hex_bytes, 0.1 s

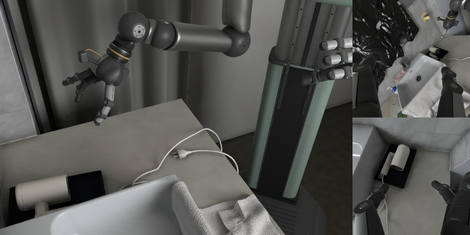R -219 597 768, -51 77 -38, -60 -1 80, 92, tips 0 -58 145, 23 103 129, 0 51 147, -23 102 129. L 249 345 551, -98 19 -8, 8 71 70, 126, tips 0 75 145, 23 -74 147, 0 -74 147, -23 -74 147. Camera 798, 1 63 77, 100 -1 0

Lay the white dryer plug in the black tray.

7257947D07CC7E98426858008208018008008008007D1800800800800800800800800800800000800800800800800800800800800800800800
